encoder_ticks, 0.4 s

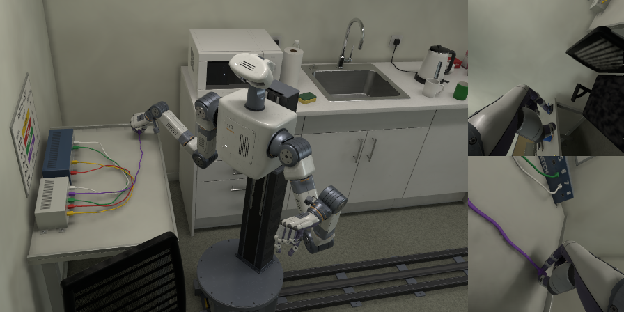R joints -11 9 87 114 20 -75 -52, 85 -708 28, -31 -41 -86, 80 -60 0, 2, tips 15 34 124, 16 57 125, 6 44 68, -10 40 60, -21 40 54. L joints 6 32 56 134 70 -97 -43, 400 451 277, 58 22 -78, -73 56 -39, 15, tips 15 -26 124, 15 -69 125, 6 -44 74, -10 -41 66, -22 -39 59. Torso joints 659. Base. Camera 1280 930 1303, -63 -52 -57, -68 73 8
1917,2147,3033,3347,2276,1194,1455,2,15,34,124,16,57,125,6,44,68,-10,40,60,-21,40,54,2111,2407,2687,3577,2845,949,1558,15,15,-26,124,15,-69,125,6,-44,74,-10,-41,66,-22,-39,59,659,0,0,2048

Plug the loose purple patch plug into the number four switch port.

1861,2232,3065,3403,2454,1049,1390,0,18,58,114,21,33,115,6,44,63,-10,41,57,-21,41,51,2112,2408,2686,3577,2845,949,1559,15,15,-26,124,15,-69,125,6,-44,74,-10,-41,66,-21,-39,59,659,0,0,2048
